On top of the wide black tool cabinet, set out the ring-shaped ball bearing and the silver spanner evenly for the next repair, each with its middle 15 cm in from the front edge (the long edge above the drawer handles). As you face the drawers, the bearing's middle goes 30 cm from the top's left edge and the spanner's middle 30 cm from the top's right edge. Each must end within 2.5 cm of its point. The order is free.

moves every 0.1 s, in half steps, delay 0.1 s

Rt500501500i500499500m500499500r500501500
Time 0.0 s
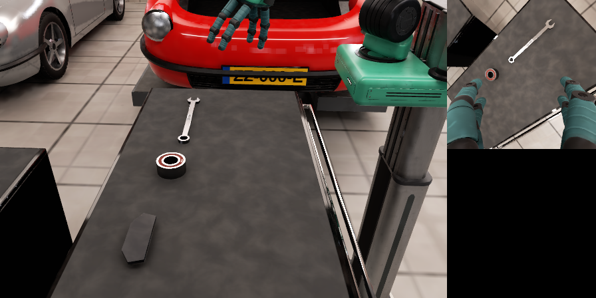C532 R508566476469595499565521573126t518426647i518574647m482574647r482426647e586468504

R491510489502490501500t500512500i500488500m500488500r500512500
R478524475506476502500
R464540458508464502500t500510499i500490499m500490499r500510499
R454550449507460504500t500506499i500490499m500490499r500510499
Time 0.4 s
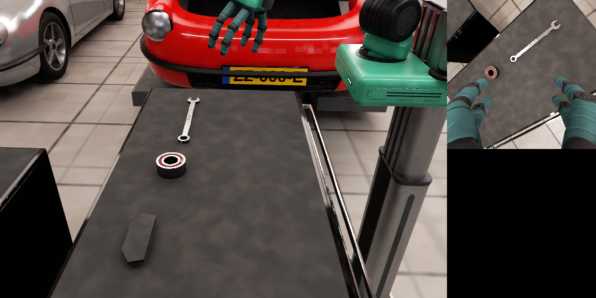C532 R505569473469595498558520579109t518437647i518562647m482562647r482438647e584469503

R451554446507458504500t500506500i500489500m500489500r500511500
R449556446507458504500t500506500i500495500m500495500r500505500
R450554444507458504500t500506500i500495500m500495500r500505500
R450556444507460504500t500499500
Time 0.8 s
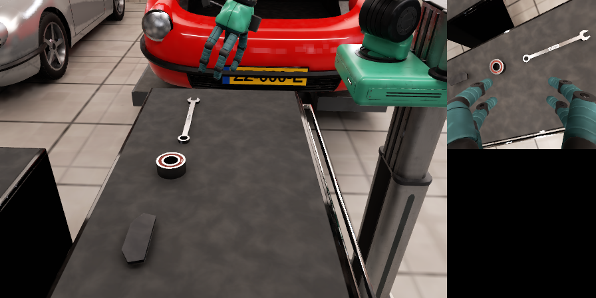C532 R495580461468595494530516594090t518446646i518552647m482552647r482448647e569476494

R450554444507460504500t500507501i500481499m500481499r500519499
R450556444507460504500t500503500i500499500m500499500r500501500
R450556444507458504500t500510500i500491500m500491500r500509500
R450558444507458504500t500500499i500508500m500508500r500492500
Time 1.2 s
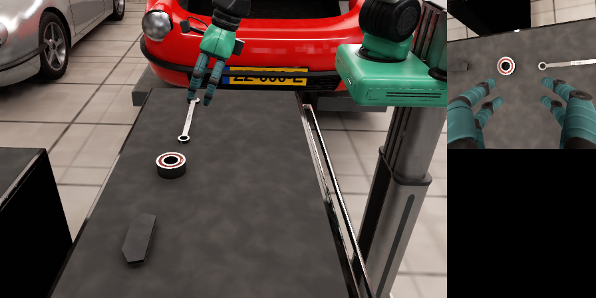C532 R486589452468594491508512599077t518450647i518544647m482544647r482456647e560483488

R451560448507458504500t500499500
R453564453507460504500
R457566461507458504500
R464564467507458504500
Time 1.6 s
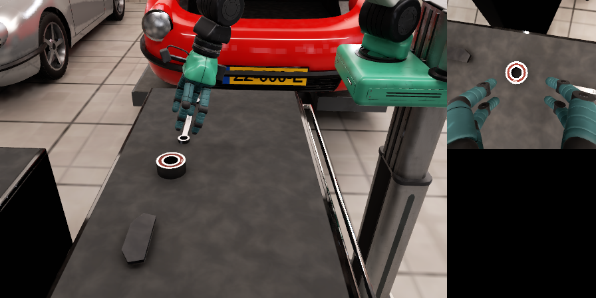C532 R477601442469594488480506598082t518451647i518549646m482549646r482451646e550494481

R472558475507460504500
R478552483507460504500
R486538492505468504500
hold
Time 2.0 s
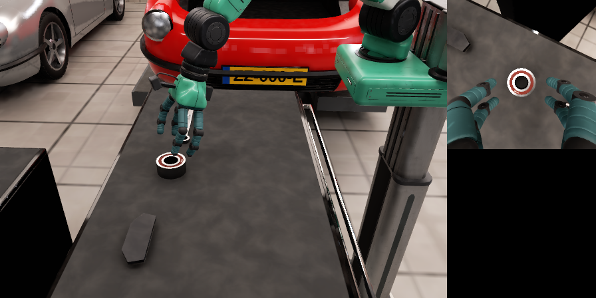C532 R472612438471594484455501589083t518450647i518550646m482550646r482450646e542505477

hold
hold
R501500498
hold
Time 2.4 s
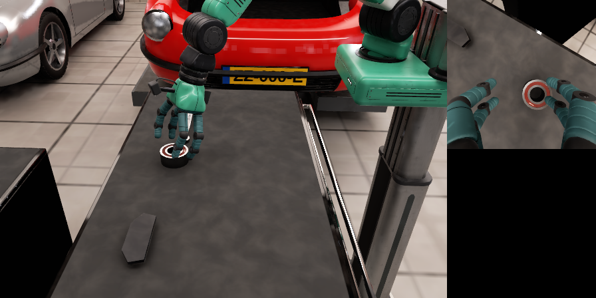C532 R471613438471594484451500587083t518450647i518550646m482550646r482450646e541506477

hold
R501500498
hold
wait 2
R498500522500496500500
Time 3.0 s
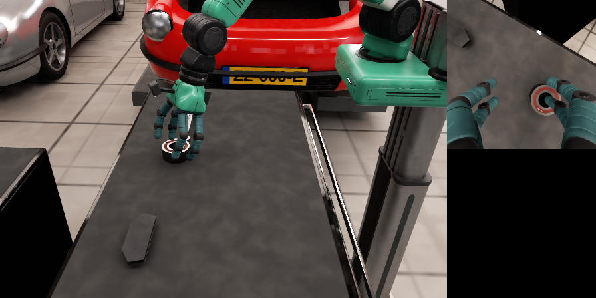C532 R471613437471594484451500587083t518450647i518550646m482550646r482450646e541506476

R497502547501492498500
R495508567501490498500
R494514569501490498500
R497526553500490500500
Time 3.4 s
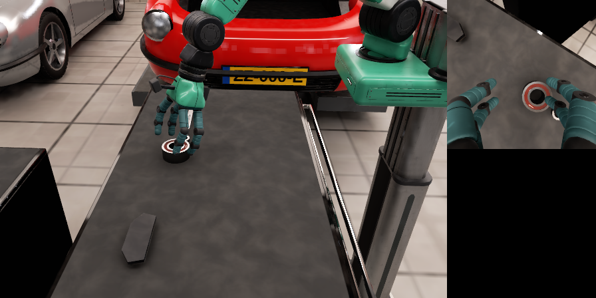C532 R471614446472594482447500585083t518450647i518550646m482550646r482450646e539505482

R496532534500492500500
R499542518500494500500
R498544506
R502540501
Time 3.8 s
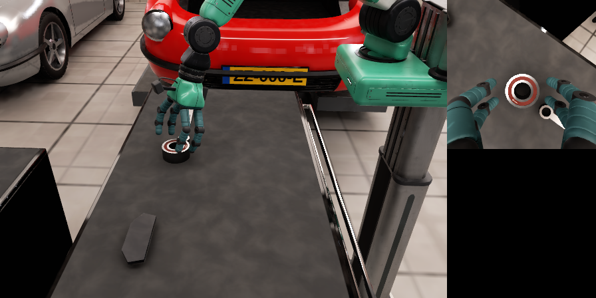C532 R470619452473594481443500582083t518450647i518550646m482550646r482450646e537507485

R500532500
R502518501
R500508500
hold
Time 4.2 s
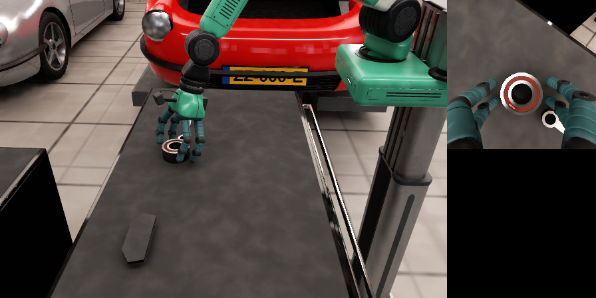C532 R471626452473594481443500582083t518450647i518550646m482550646r482450646e534511484

hold
hold
hold
R499498502
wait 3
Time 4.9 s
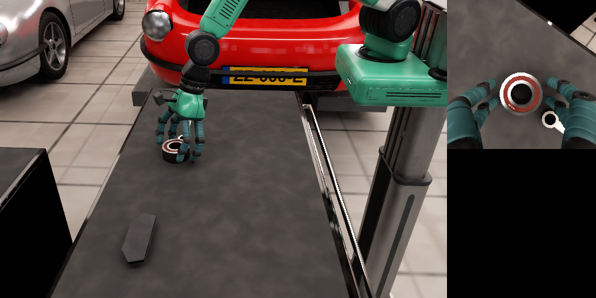C532 R471626452473594481443500582083t518450647i518550646m482550646r482450646e534510484

Rt500507500i500493500m500493500r500506500
Rt500514500i500487500m500487500r500513500
Rt500512500i500488500m500488500
Rt500510500i500488500m500488500r500512500
Rt500511500i500488500m500488500r500512500
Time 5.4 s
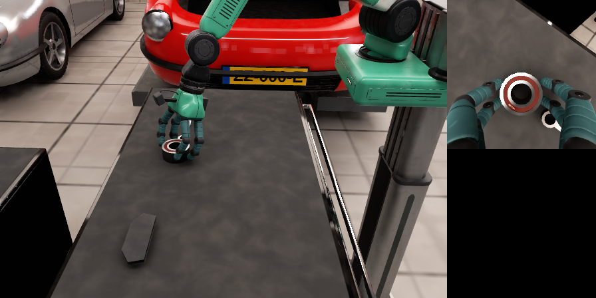C532 R471626452473594481443500582057t518464647i518537646m482537646r482462646e534510484

Rt500501500i500492500m500488500r500499500
Rt500512497i500481496m500481496r500519496
Rt500527491i500463487m500463487r500539487
Rt500539484i500451476m500451476r500553475
R500492500
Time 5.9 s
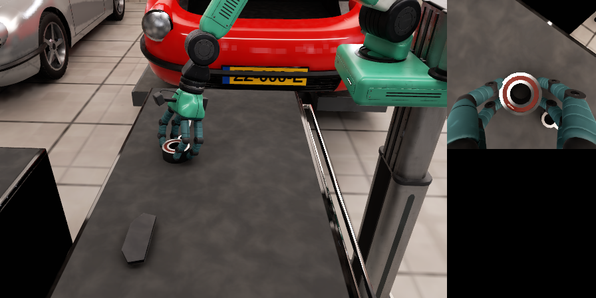C532 R470626452473594481443500582050t519466647i518533646m482533647r482465646e534510484

R502480499t499536485r500550476
R506464495500500500500m500451476r500549477
R511452491
R510458493
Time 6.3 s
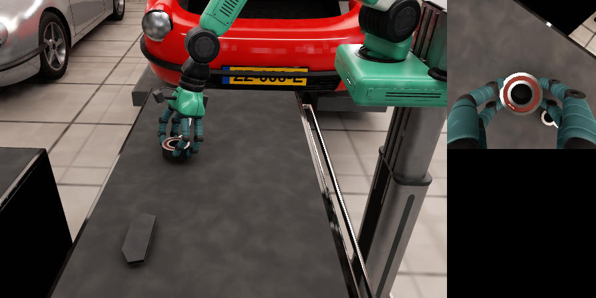C532 R471622452474595481443500582049t519467646i518533646m482533647r482466646e537507484

hold
hold
hold
hold
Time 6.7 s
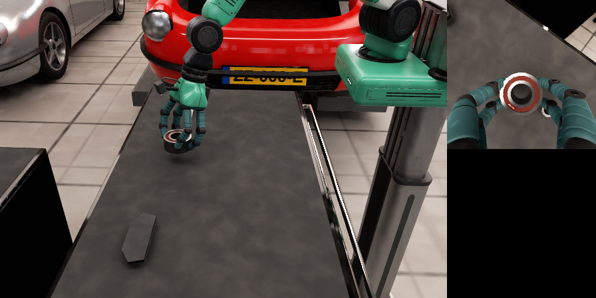C532 R472618451473595481443500582049t519467646i518533646m482533647r482466646e538505484

R525496480500498500500
R552496459500494500500
R577496437500490500500
R585494431499488502500
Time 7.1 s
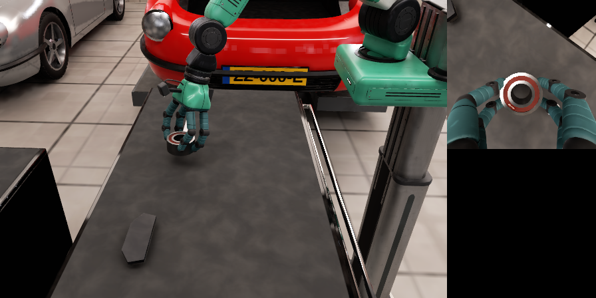C532 R476618448474595481442500581049t519467646i518533646m482533647r482466646e540504482

R587494430500488500500
R585494429500488500500
R585494429500486500500
R587496430498486499500
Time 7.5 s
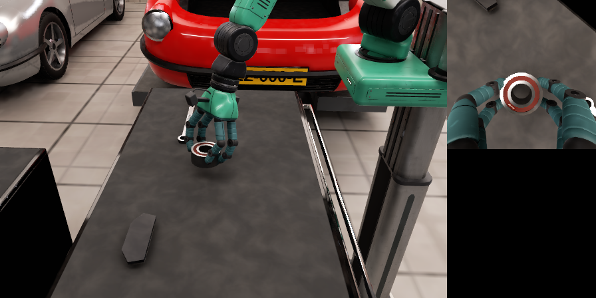C532 R494618432475594479435500576049t519467646i518533646m482533647r482466646e550500472

R587498431498486499500
R582504432500486500500
R572514440500488500500
R561522449500492500500
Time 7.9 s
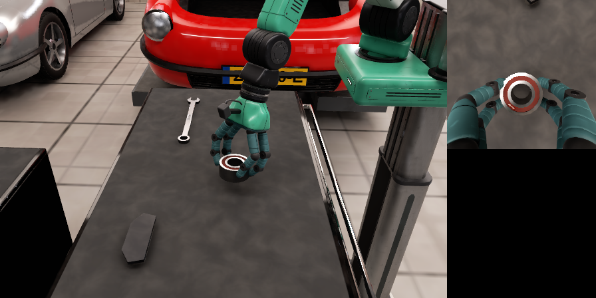C532 R507618421477594476429500570049t519467646i518533646m482533647r482466646e556498466

R541530468
R524532482498500499500t499535486i501451476m501451475r501549477
R510528495
R502516499500502500500
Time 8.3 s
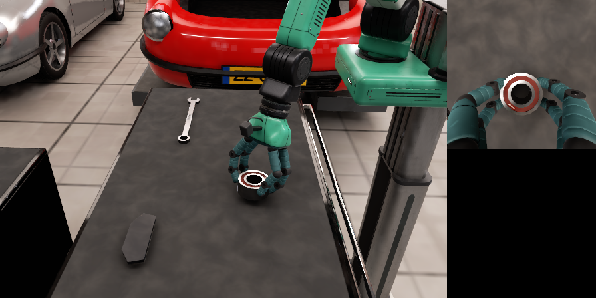C532 R516624413477594475427500568049t519467646i518533646m482533647r482466646e558502459

R500504500
hold
hold
R502500501
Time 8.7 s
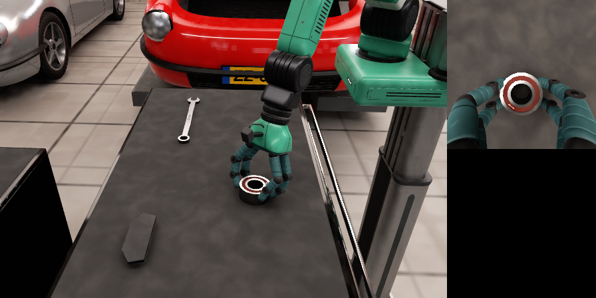C532 R516626413477594476427500569049t520467646i518533646m482533646r482466646e558503458

Ri501451476m501451475r501549477
Ri501451476m501451475r501549477
R500502500t499518495i501473492m501472491r501527492
Rt500501500i500499500m500499500r500501500
Rt500498500i500502500m500502500r500498500
Rt500496500i500503500m500504500r500497500
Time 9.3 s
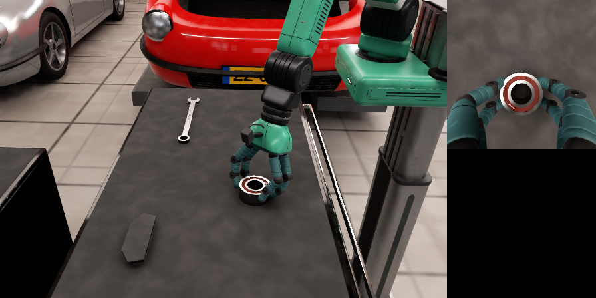C532 R516626413477594476427500568052t520466646i518534646m482534647r482465646e558503458

Rt500491500i500510500m500510500r500491500
Rt499483500i500517500m500518500r500483500
Rt499488500i500514500m500513500r500487500
Ri500507500m500506500r500494500
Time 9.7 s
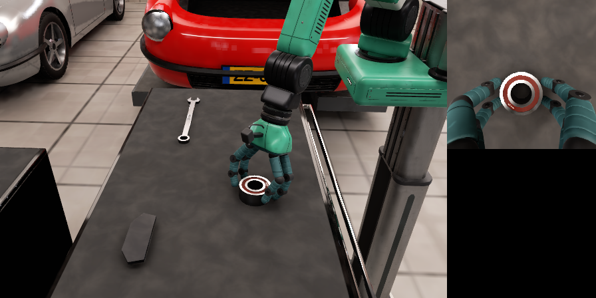C532 R516626413477594476427500568072t519456646i518544647m482544647r482456646e558503458

Ri500501500
Ri500499500r500501500
R500494500
R500484500
R500462500
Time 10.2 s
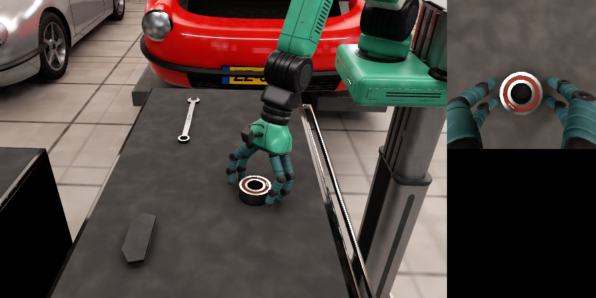C532 R516625413477594476427500569085t519450646i518550647m482550647r482450646e558503458

R500436500
R500434500
R500458500
R500488500501500498500
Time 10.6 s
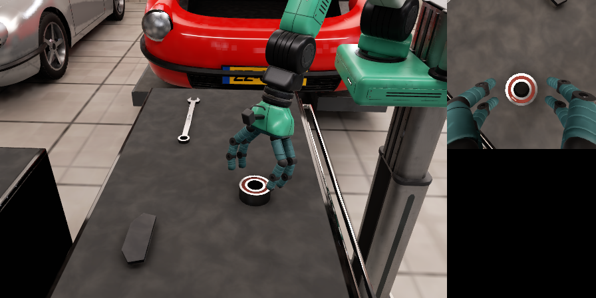C532 R516614413477594476427500569085t519450646i518550647m482550647r482450646e562496463

hold
hold
hold
R484494533504492499500t500506500i500494500m500495500r500507500
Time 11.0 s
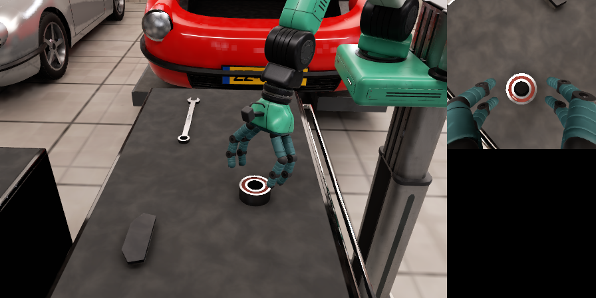C532 R516614413478594476427500569085t519450646i518550647m482550647r482450646e562496463

R466490565507482498500t500512500i500488500m500489500r500513500
R451486598509476496500i500488500m500489500r500513500
R448488606510476495500t500507500i500488500m500489500r500512500
R445490609512476495500t500510500i500488500m500488500r500512500
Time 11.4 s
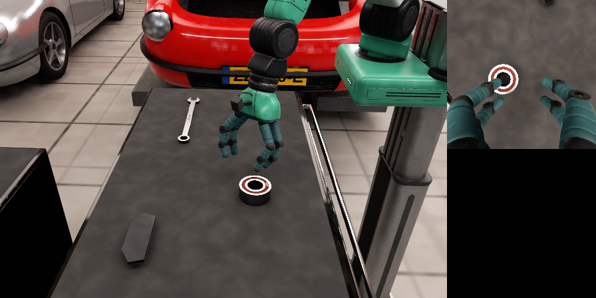C532 R509612428483596478419499559060t519461646i518538647m482539647r482463646e557493472

R445492609512476495500t500511500i500488500m500488500r500512500
R444494613511476497500t500511500i500488500m500488500r500512500
R444496613511476497500t500510500i500494500m500494500r500505500
R445498611512476495500t500504500i500495500m500494500r500504500
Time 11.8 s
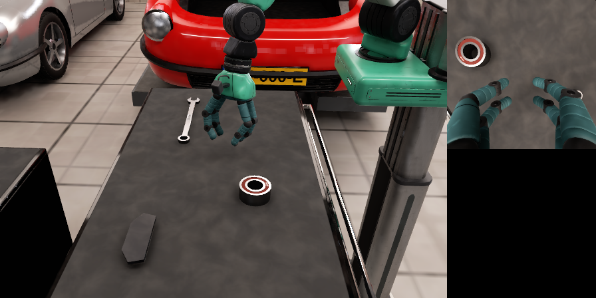C532 R499611450488598483411497545034t519475646i518524647m482526647r482476646e550492484

R445500609512476495500t499500500i500498499m500498499r500501500
R445500611512476495500t500507498i500486496m500486496r500513497
R445502611511478497500t500502500i500499500m500498500r500501500
R445504611511478497500t500508498i500489497m500488497r500511497
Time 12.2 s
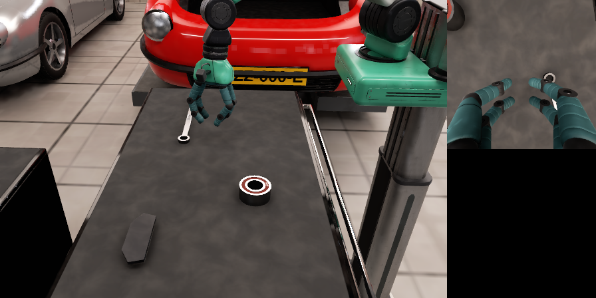C532 R489611471494599488405498531020t518480645i518516645m482517645r482483645e543495494

R445508609511476497500t500498501i500505501m500505501r500495501
R447512605512476495500i500505501m500505501
R451516598514476496500i500507502
R456518585513476498500r500497501
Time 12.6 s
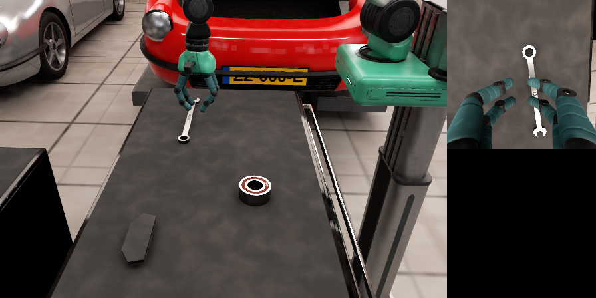C532 R480613491498600495401499515026t518479646i518520646m482521646r482479646e536500504

R466518567511478497500
R480514540507486498500
hold
hold
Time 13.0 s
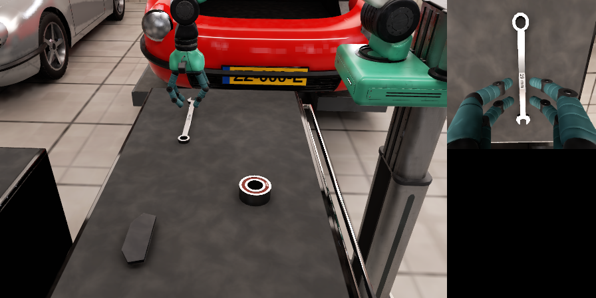C532 R475616500500600499400500505027t518478646i518521646m482522646r482478647e533504507

R500498500
hold
hold
R500520500
R501540498
